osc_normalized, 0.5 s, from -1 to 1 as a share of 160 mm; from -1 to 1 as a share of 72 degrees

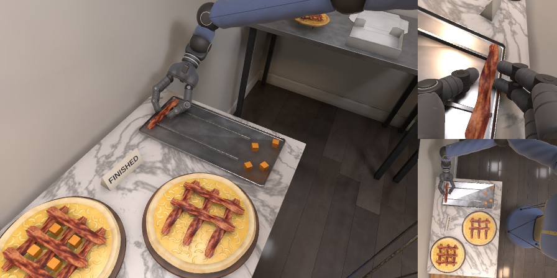R 904 -137 32, -5 81 -58, 92 27 30, 25, tips 0 -25 176, 15 24 178, -15 22 177. Base. Camera 381 441 702, 35 -60 -72, -82 -56 6

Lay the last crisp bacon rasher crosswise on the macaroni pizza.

[0.002, 0.001, -0.007, 0.000, 0.000, 0.000, 0.99, 0.000, 0.038, -0.012, 0.000, -0.030, -0.006, 0.000, -0.032, -0.011, 0.000, 0.000, 0.000]
